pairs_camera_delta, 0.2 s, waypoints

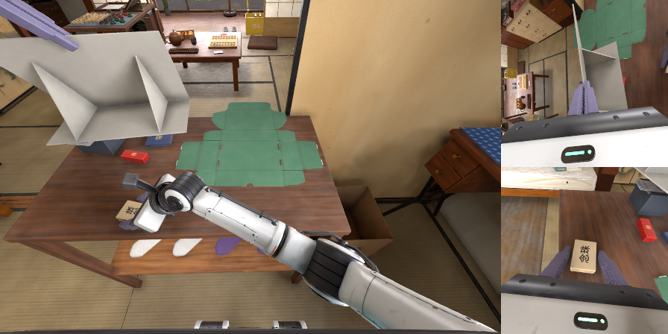R -320 123 545, -75 29 60, 21 -75 63, 70. L -403 -278 441, 36 12 93, 12 98 -17, 3. Base. Head 0 50. Camera 1276, 0 -64 -77

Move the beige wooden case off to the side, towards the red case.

R: position x=+0 y=-4 z=-5 rotation rx=+0.0 ry=+0.0 rz=+0.1 | L: position x=+0 y=-1 z=-1 rotation rx=+0.3 ry=+0.0 rz=+0.0 grip=-3 | base forward=+0 left=+0 turn_left=+0.0 | head pan=-0.2 tilt=-0.1
